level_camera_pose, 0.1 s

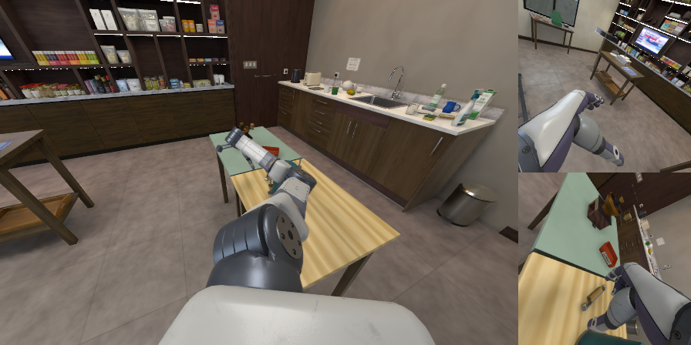R -29 477 771, 38 92 3, 5 -5 100, 57, tips 15 -2 125, 15 96 126, 6 44 74, -10 41 66, -22 39 59. L -563 183 -131, -3 49 87, 100 -4 5, 96, tips 15 12 123, 21 -106 124, 4 -106 125, -13 -107 122, -28 -104 102. Base. Head -85 35. Camera 609, 0 58 81, 100 0 0
R493619443538592503505495600057t500500500i500500500m500500500r500500500l500500500 L359546217497549587600496505096t500500500i500500500m500500500r500500500l500500500 B500500500 E500500

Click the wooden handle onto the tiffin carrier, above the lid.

R501625449537593497522494597057
